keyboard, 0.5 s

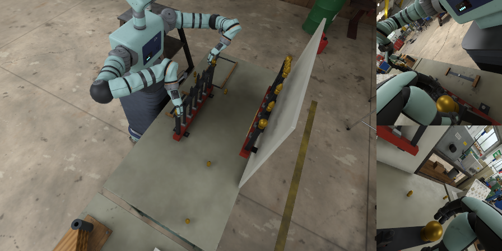R -23 760 580, 0 100 -1, 29 -1 -96, 49, tips 11 5 104, 20 66 105, 6 66 105. L 176 761 948, 0 100 0, 75 0 66, 39, tips 19 -13 104, 21 -67 105, 4 -64 105. Base. Camera 1015, 3 84 54, 100 -4 0

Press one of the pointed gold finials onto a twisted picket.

R> d1 x8 thumb 1 4 1 L> d1 thumb -1 -1 0 index 0 2 0
